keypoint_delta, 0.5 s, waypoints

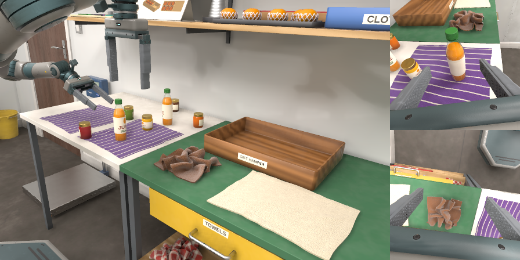R -184 180 845, 0 100 0, -77 0 64, 128. L -398 376 1271, 79 50 -36, -41 0 -91, 100. Base. Camera 529, 1 36 93, 100 -3 0

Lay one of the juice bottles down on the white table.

R500500500500500500500500500 L518520490505500509496500489 B500500500
